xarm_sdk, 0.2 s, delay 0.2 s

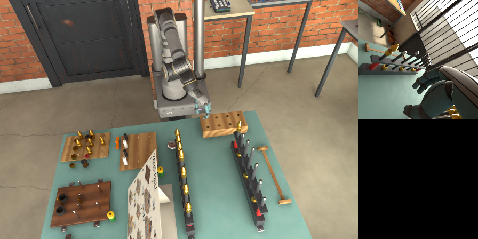R 433 87 255, 16 -5 -99, 80 59 10, 33, tips 12 17 104, 20 62 105, 5 62 106. Base. Camera 1213 -54 1070, -68 4 -73, 11 99 -5
arm.set_servo_cartesian([433.0, 87.2, 255.1, 174.1, 7.8, 125.2])
arm.set_gripper_position(346)
arm.move_thumb(12.4, 16.7, 104.3)
arm.move_index(20.2, 62.3, 105.5)
arm.move_middle(5.2, 61.8, 105.6)
base.move(0.0, 0.0, 0.0)

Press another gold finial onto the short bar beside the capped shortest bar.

arm.set_servo_cartesian([411.6, -28.0, 251.8, 174.3, 7.6, 114.5])
arm.move_thumb(12.6, 16.4, 104.3)
arm.move_index(20.2, 62.4, 105.5)
arm.move_middle(5.2, 62.5, 105.5)
base.move(-0.1, 0.0, 0.0)
